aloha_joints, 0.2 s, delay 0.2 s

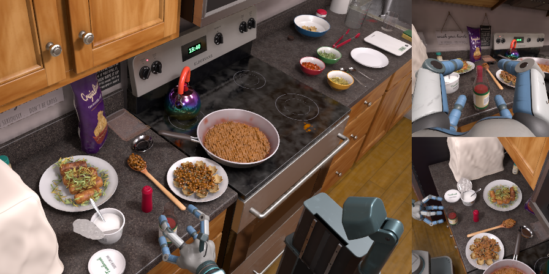R joints -43 69 -41 131 68 4 135, 214 -252 144, -8 -99 -7, -70 11 -71, 103, tips 0 -61 157, 61 0 158, 0 61 158, -61 0 158. Torso joints 310. Camera 669 395 1178, -47 -59 -66, -83 56 9
[-0.743, 1.212, -0.715, 2.290, 1.185, 0.072, 2.362, 0.64, 0.000, -0.061, 0.157, 0.061, 0.000, 0.158, 0.000, 0.061, 0.158, -0.061, 0.000, 0.158, 0.310]

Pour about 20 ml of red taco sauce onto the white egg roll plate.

[-0.747, 1.218, -0.708, 2.265, 1.186, 0.079, 2.345, 0.65, 0.000, -0.061, 0.157, 0.061, 0.000, 0.157, 0.000, 0.061, 0.157, -0.061, 0.000, 0.157, 0.295]
